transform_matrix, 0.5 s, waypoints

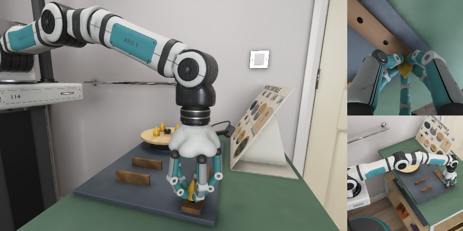R 801 -22 53, 0 0 -100, 4 -100 0, 23, tips 0 -18 146, 17 -6 146, 12 16 146, -12 17 146, -19 -6 146. Base. Camera 928 -368 288, -45 87 -19, 89 46 0
matrix: 0.999 0.036 0.004 0.801 0.036 -0.999 0.001 -0.022 0.004 -0.001 -1.000 0.053; gripper: 0.023; thumb: 0.000 -0.018 0.146; index: 0.017 -0.006 0.146; middle: 0.012 0.016 0.146; ring: -0.012 0.017 0.146; little: -0.019 -0.006 0.146
base: 0.000 0.000 0.000

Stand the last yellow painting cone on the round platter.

matrix: 0.996 0.094 0.004 0.759 0.094 -0.996 0.000 0.037 0.004 0.000 -1.000 0.114; gripper: 0.008; thumb: 0.000 -0.008 0.141; index: 0.003 -0.001 0.138; middle: 0.003 0.004 0.138; ring: -0.004 0.006 0.138; little: -0.005 -0.001 0.138
